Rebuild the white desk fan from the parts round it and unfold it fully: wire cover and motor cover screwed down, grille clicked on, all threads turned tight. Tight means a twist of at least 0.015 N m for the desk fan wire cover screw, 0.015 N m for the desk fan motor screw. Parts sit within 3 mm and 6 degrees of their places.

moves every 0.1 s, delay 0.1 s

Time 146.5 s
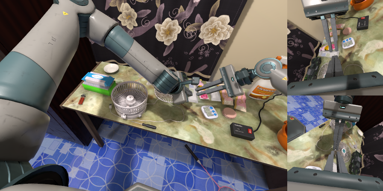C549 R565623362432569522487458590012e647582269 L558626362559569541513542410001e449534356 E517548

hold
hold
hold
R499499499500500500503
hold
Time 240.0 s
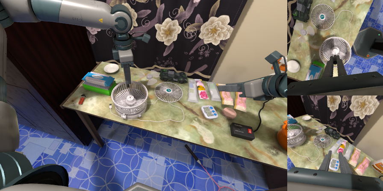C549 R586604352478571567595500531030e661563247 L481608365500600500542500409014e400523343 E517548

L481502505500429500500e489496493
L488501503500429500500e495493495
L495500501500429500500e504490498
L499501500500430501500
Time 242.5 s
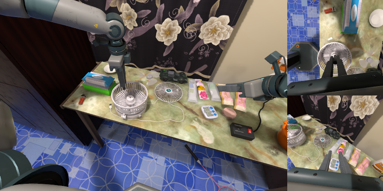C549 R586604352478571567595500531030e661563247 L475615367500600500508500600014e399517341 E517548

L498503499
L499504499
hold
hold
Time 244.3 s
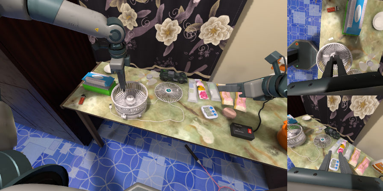C549 R586604352478571567595500531030e661563247 L475618368500600500505500600014e400518342 E517548

L499502500500565500500e486545507
L499502500499571499500
L499502500499574499500
L499502499500574499500
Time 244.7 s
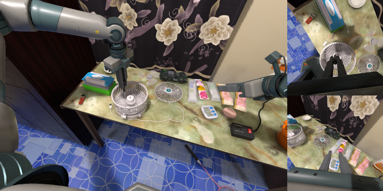C549 R586604352478571567595500531030e661563247 L475618368499600500575501566014e396530343 E517548

L499502499500575499500e498509501
L499502499500574499500
L500502499500575500500
L500502499500575500500e501507502
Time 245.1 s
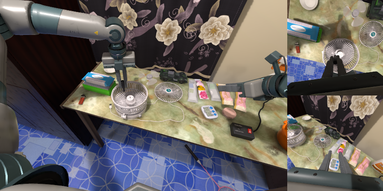C549 R586604352478571567595500531030e661563247 L475618368500600500599500488014e395533344 E517548

L500502499500575500500
L499502499500574500500
L499502499500574500500e499506501
L499502499500574500500
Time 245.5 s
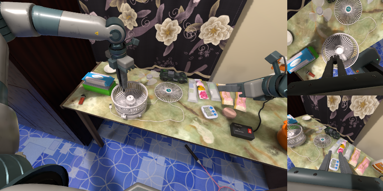C549 R586604352478571567595500531030e661563247 L475618368500600500558500418014e395534344 E517548

L499502499500575500500
L499502499500575500500e500506501
L499502499500575500500
L499502499500575500500
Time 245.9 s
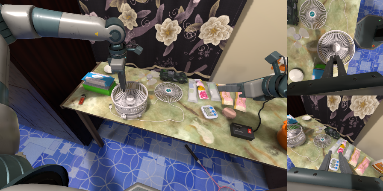C549 R586604352478571567595500531030e661563247 L475618368500600500488500401014e394536344 E517548

L499502499500575500500e500505501
L499502499500575500500
L499502499500574500500
L499502499500574500500e500505501
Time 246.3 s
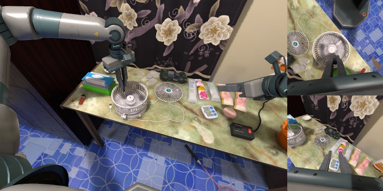C549 R586604352478571567595500531030e661563247 L475618367500600500418500443014e394537344 E517548

L499502500500574500500
L499502500500575500500
L499502500500575500500e500505501
L499502500500575500500
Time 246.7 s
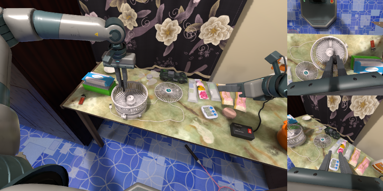C549 R586604352478571567595500531030e661563247 L475618367500600500403500523014e394538344 E517548

L499502500500574499500
L499502499501558499500e500503500
L499502499501535499500
hold
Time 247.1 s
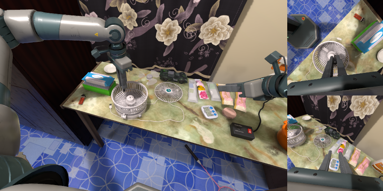C549 R586604352478571567595500531030e661563247 L475618367500600500448500586014e394539344 E517548

L499502499500505500500
hold
hold
hold
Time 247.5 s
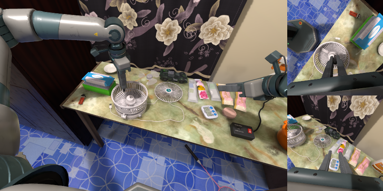C549 R586604352478571567595500531030e661563247 L474618367500600500452500588014e393539344 E517548

L499499499
L499496499500496500500
L500495499500477500500
L500494499500454500500
L500495499500437500500e501494500
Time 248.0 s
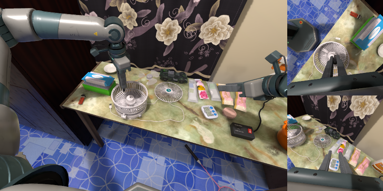C549 R586604352478571567595500531030e661563247 L474617367500600500446500584014e393538344 E517548

L500496499500429500500
L500497499500427500500
L500498499500426500500
L500499499500426500500e501496500
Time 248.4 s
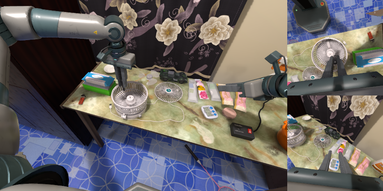C549 R586604352478571567595500531030e661563247 L475616367500600500401500515014e394537344 E517548

L500499499500426500500
L500499499500426500500
L500499499500426500500e501495500
L500499500500426500500
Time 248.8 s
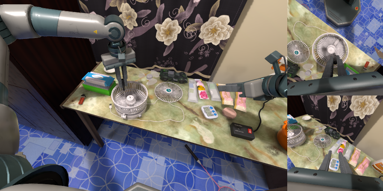C549 R586604352478571567595500531030e661563247 L475616367500600500417500445014e394536343 E517548

L500499500500426500500
L500499499500426500500e502494500
L500499499501426500500
L499499499501426500500
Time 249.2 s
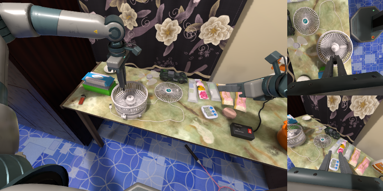C549 R586604352478571567595500531030e661563247 L475616367500600499486500401014e394534343 E517548

L499500499500426500500e502495500
L499499500500426500500
L500499500500426500500
L500499499500426500500e502494500
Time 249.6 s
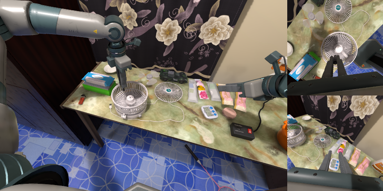C549 R586604352478571567595500531030e661563247 L475616367500600500572500431014e395532343 E517548

L499499499500426500500
L499499499500426500500
L499499499500426500500e503493500
L499499499500426500500
